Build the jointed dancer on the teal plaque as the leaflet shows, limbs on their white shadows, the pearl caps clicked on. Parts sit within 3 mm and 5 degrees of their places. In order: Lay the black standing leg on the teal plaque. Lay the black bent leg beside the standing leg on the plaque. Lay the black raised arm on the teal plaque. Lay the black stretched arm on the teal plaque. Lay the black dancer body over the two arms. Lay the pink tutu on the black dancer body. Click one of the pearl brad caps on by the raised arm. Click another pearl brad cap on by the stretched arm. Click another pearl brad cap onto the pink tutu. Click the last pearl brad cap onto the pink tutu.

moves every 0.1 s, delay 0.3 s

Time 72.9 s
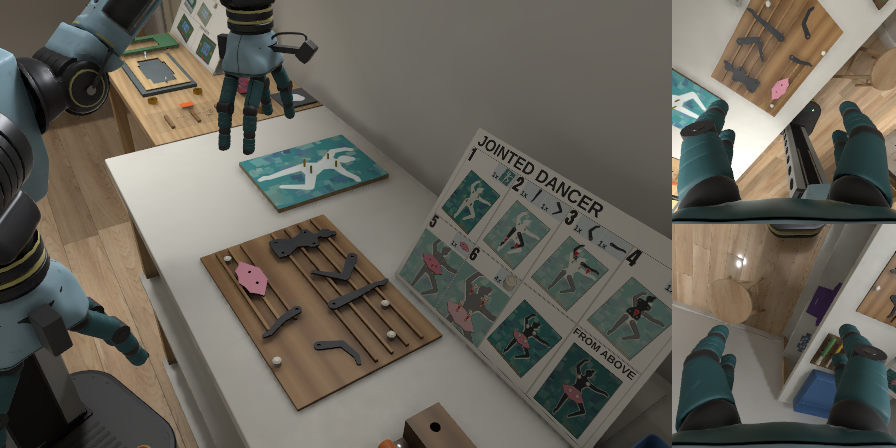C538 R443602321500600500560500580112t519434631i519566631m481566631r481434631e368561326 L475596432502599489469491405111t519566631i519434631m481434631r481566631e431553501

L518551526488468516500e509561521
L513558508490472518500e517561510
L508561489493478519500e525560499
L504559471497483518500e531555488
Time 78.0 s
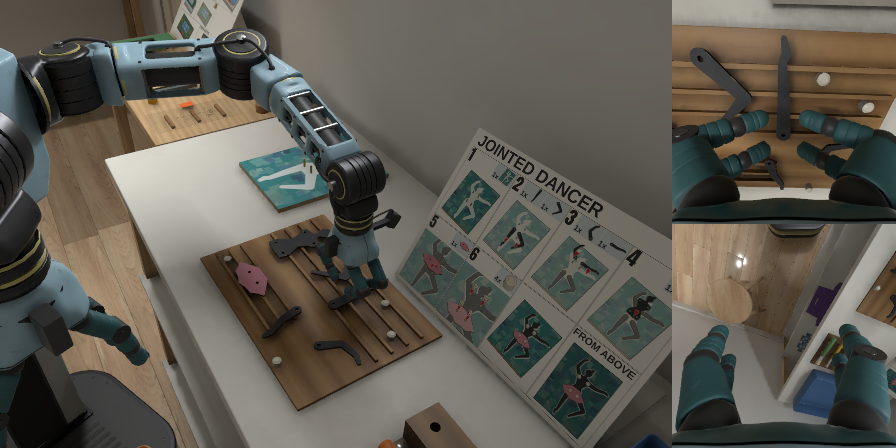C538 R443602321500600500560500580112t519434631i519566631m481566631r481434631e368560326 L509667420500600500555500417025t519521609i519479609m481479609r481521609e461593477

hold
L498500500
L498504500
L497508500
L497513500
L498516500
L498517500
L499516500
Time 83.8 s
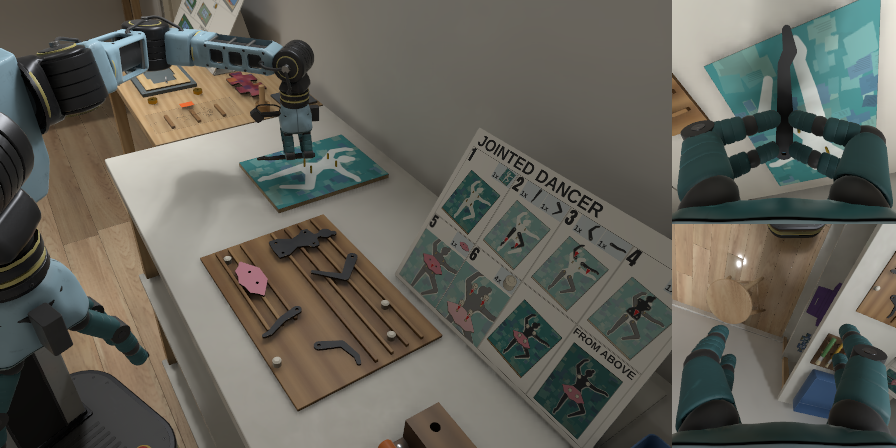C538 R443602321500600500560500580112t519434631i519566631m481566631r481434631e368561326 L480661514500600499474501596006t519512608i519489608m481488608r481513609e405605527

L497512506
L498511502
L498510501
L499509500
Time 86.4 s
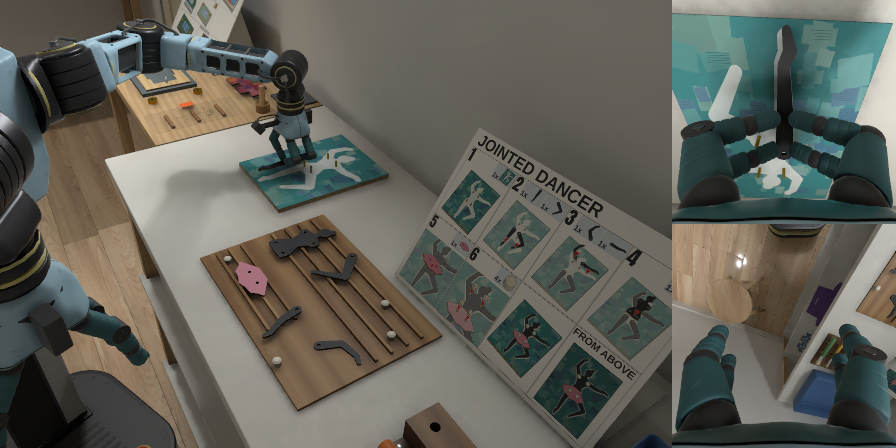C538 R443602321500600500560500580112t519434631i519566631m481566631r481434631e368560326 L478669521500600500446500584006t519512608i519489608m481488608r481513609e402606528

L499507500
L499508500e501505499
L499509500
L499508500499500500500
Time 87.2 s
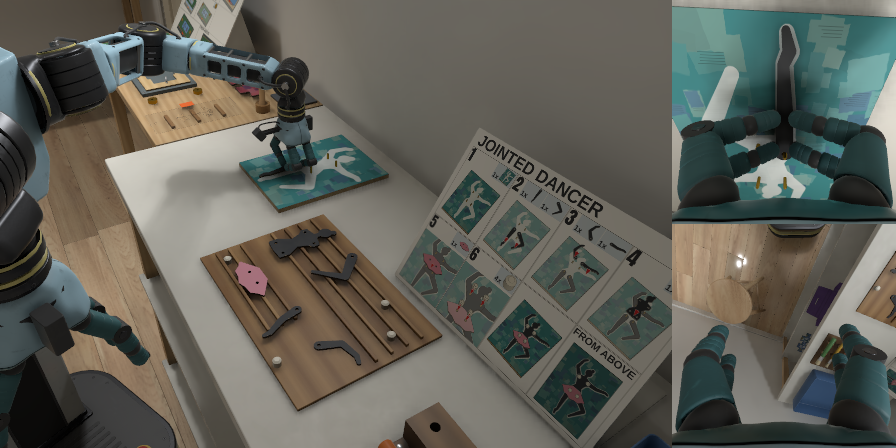C538 R443602321500600500560500580112t519434631i519566631m481566631r481434631e368561326 L478673521500600500446500584006t519512608i519489608m481488608r481513608e402607527

L499501499
hold
hold
hold
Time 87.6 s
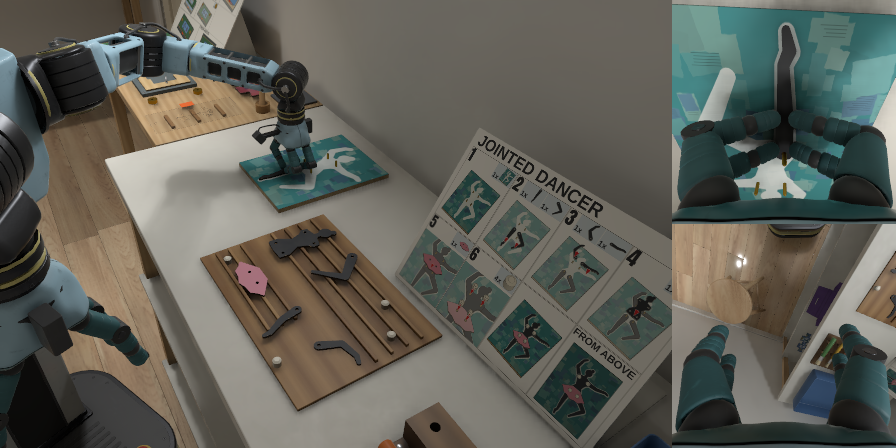C538 R443602321500600500560500580112t519434631i519566631m481566631r481434631e368560326 L478675521500600500446500584006t519511608i519489608m481488608r481513608e402607527

L499499500t500498499i500503499m500504498r500496498
L499498500t500500501i500500501m500499500r500500499
Lt500502500i500498500m500498500r500502500
L498497500t500505500i500495500m500495500r500505500
Lt500509500i500491500m500492501r500508501
L498496500i500492500m500493500r500506500
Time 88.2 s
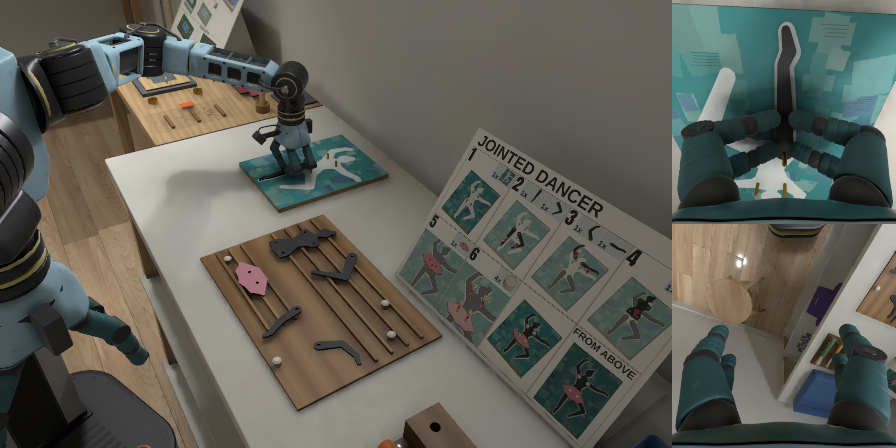C538 R443602321500600500560500580112t519434631i519566631m481566631r481434631e368561326 L478675521500600500446500584006t519512609i519489609m481488608r481513609e402607527

L499493500i500494500r500504500
L499489499m500498500
L500481498500501500500
L500475496500504500500
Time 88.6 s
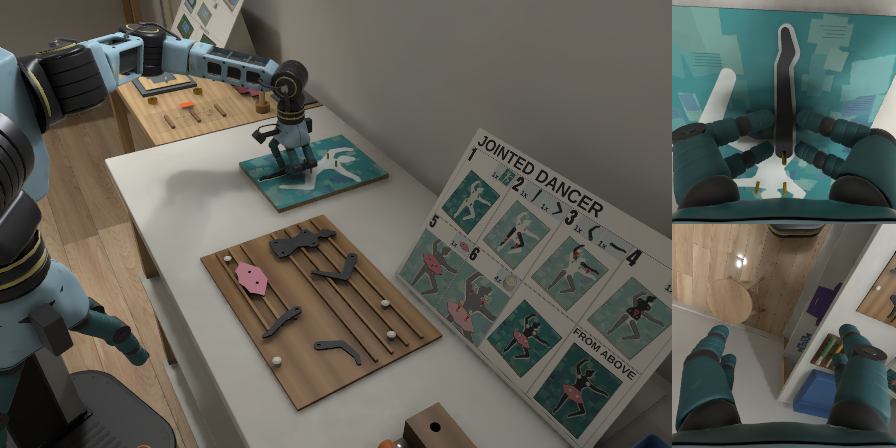C538 R443602321500600500560500580112t519434631i519566631m481566631r481434631e368560326 L478675521500600500446500584021t519519609i519482609m481481609r481519609e402607527

L503470488500512500500e505496500
L507468478500522500500e511496499
L513472462500536500500e522496497
L519478448500547500500
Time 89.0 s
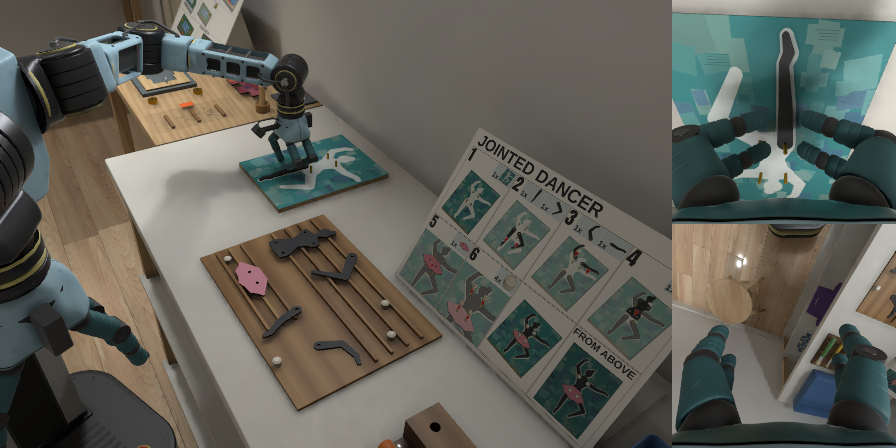C538 R443602321500600500560500580112t519434631i519566631m481566631r481434631e368560326 L478670521500600500447500585025t519521609i519479609m481479609r481521609e402606527

L523486435500556500500
L526492427500560500500
L527496422500562500500e553487483
L528498420500563500500e557487477
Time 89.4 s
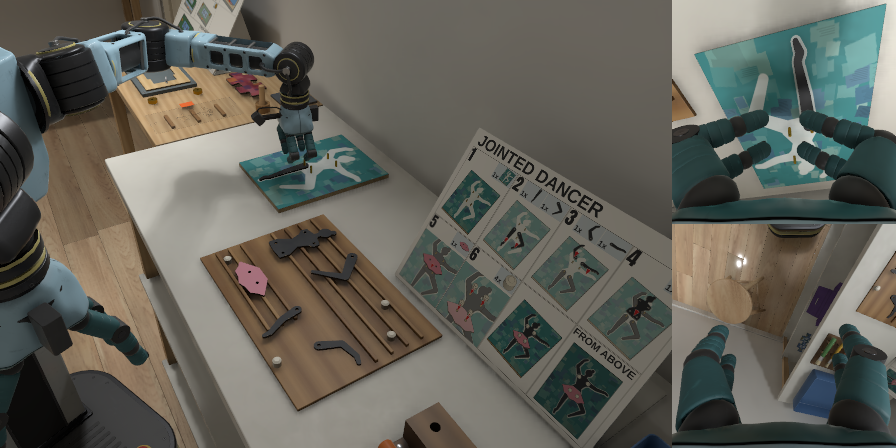C538 R443602321500600500560500580112t519434631i519566631m481566631r481434631e368560326 L481662512500600500475500597025t519521609i519479609m481479609r481521609e406605527

L528499419499564500500
L529499419499564499500
L529499418499564499500
L529500419499563499500
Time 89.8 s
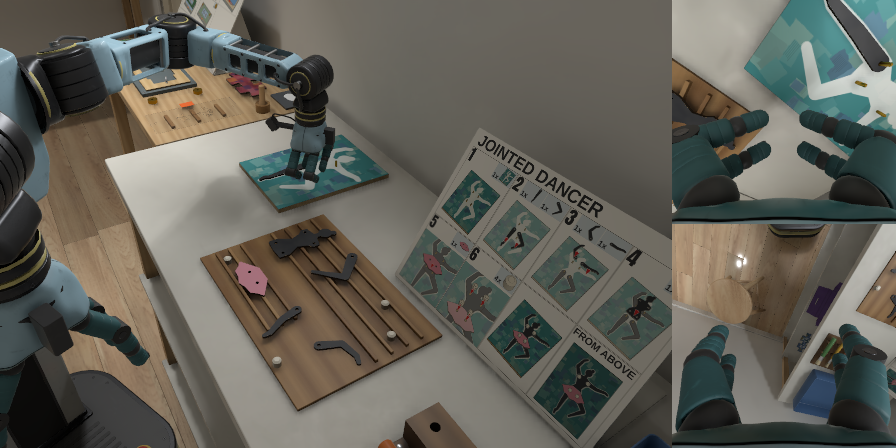C538 R443602321500600500560500580112t519434631i519566631m481566631r481434631e368560326 L490660489499600501538500592025t519521609i519479609m481479609r481521609e422601523

L527503422499562499500
L525506428499560499500
L520509440499553499500e535490451
L516511453499543499500
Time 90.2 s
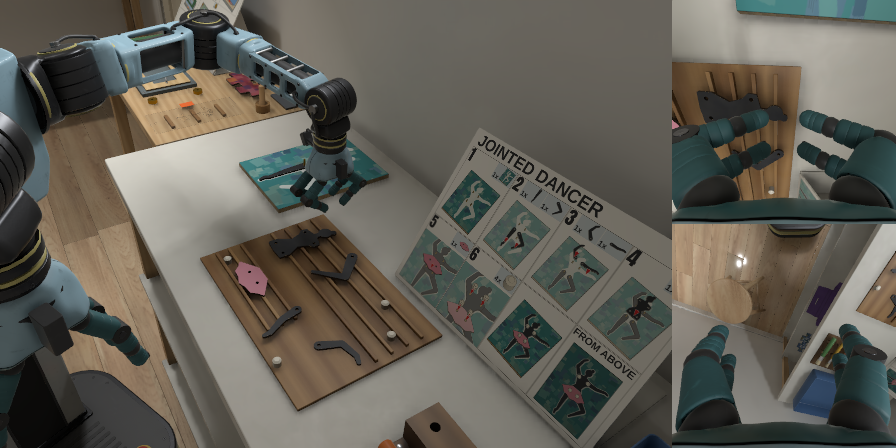C538 R443602321500600500560500580112t519434631i519566631m481566631r481434631e368560326 L500660465499600501588500548025t519521609i519479609m481479609r481521609e440595511

L510512469499530499500
L506512483499518499500
L502511493
L501508497
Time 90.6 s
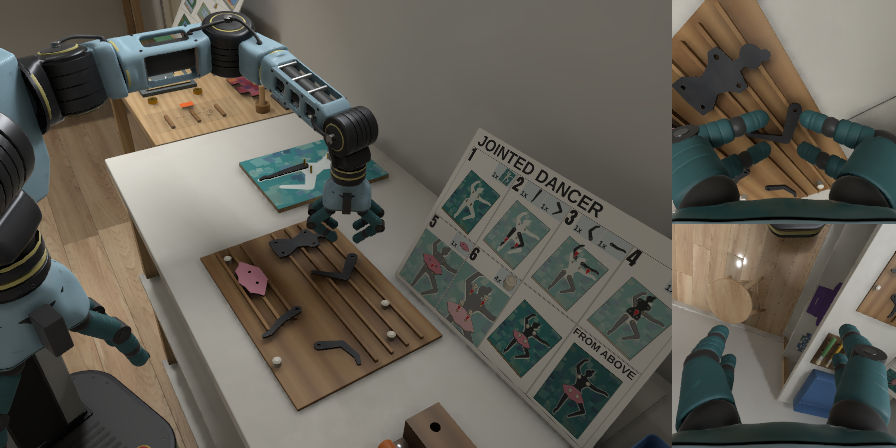C538 R443602321500600500560500580112t519434631i519566631m481566631r481434631e368560326 L507663445499600501600501491025t519521609i519479609m481479609r481521609e453592496

L500504499
hold
hold
L498500500
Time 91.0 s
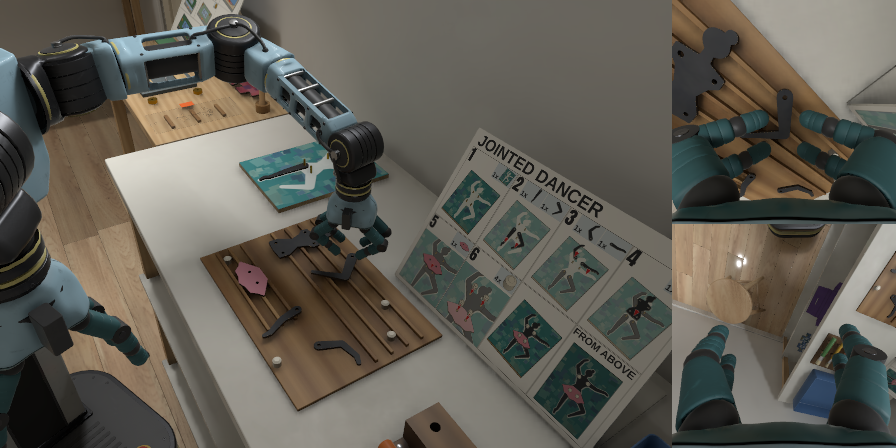C538 R443602321500600500560500580112t519434631i519566631m481566631r481434631e368560326 L509666441499600500597501476025t519521609i519479609m481479609r481521609e455592492

hold
hold
L499499500
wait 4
L499500500
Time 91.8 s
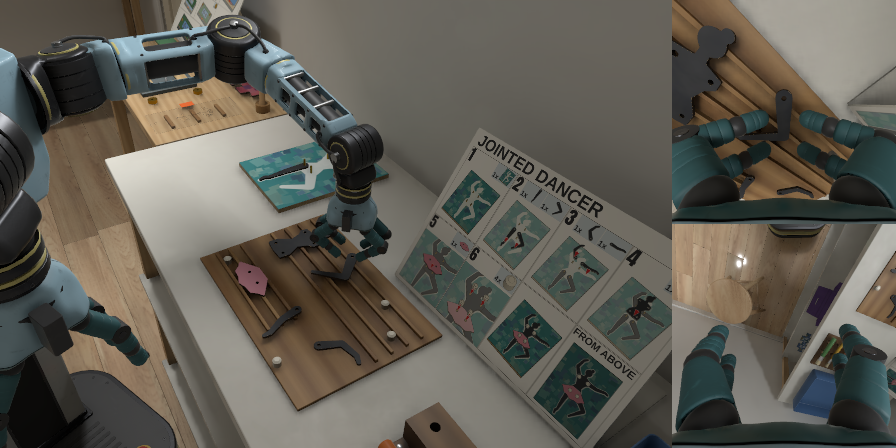C538 R443602321500600500560500580112t519434631i519566631m481566631r481434631e368560326 L509667441500600500597500476025t519521609i519479609m481479609r481521609e455592492

L499503500
L498507499
L498512499
L498515499
L499516500
L499516500500500499500
L499512500
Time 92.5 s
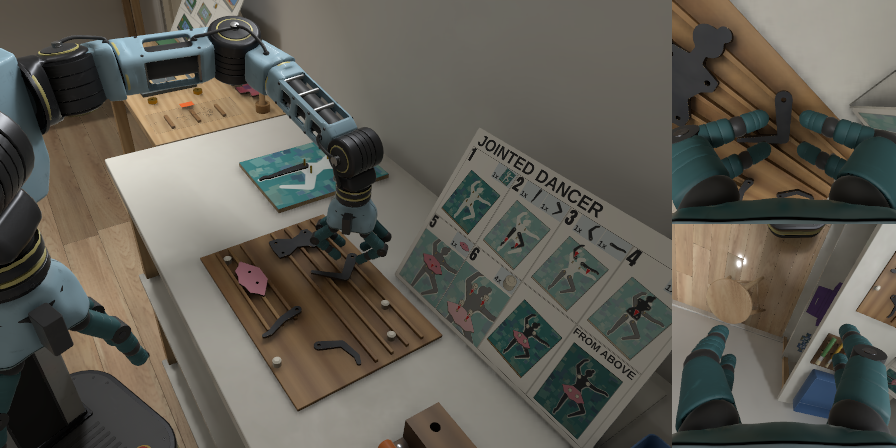C538 R443602321500600500560500580112t519434631i519566631m481566631r481434631e368560326 L509669440500600500597500476025t519521609i519479609m481479609r481521609e455593492

L499509500
L498505500
hold
hold
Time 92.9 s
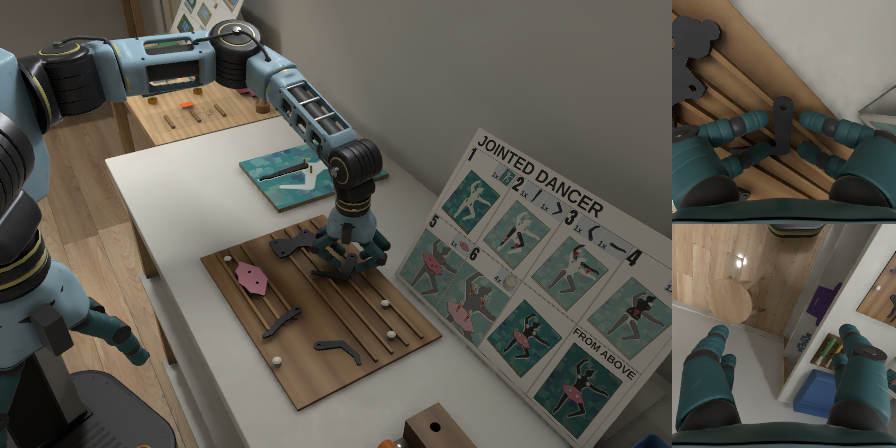C538 R443602321500600500560500580112t519434631i519566631m481566631r481434631e368560326 L509674440500600500597500476025t519521609i519479609m481479609r481521609e456594490

hold
L499499500
hold
Lt500495500i500505500m500505500r500495500
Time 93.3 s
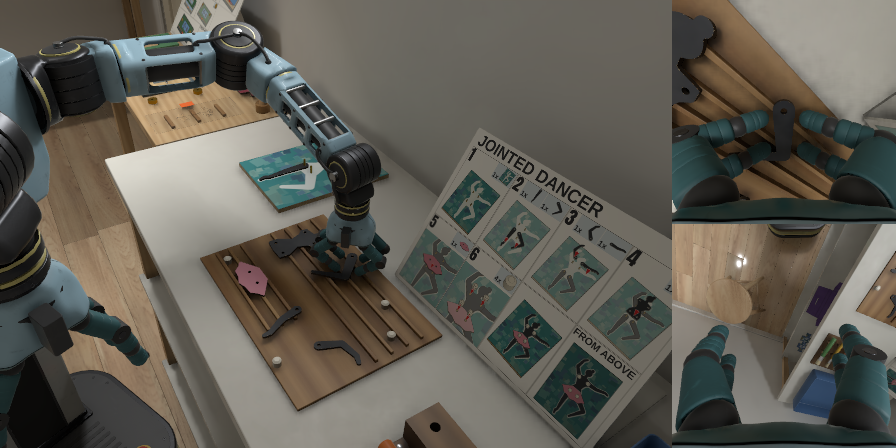C538 R443602321500600500560500580112t519434631i519566631m481566631r481434631e368560326 L509675440500600500597500476025t519521609i519479609m481479609r481521609e456594490

hold
Lt500495500i500505500m500499500r500495500
Lt500495500i500505500m500499499r500495500
Lt500495500i500505500r500495500
Lt500497500i500500501r500495500
Lt500501500r500495500
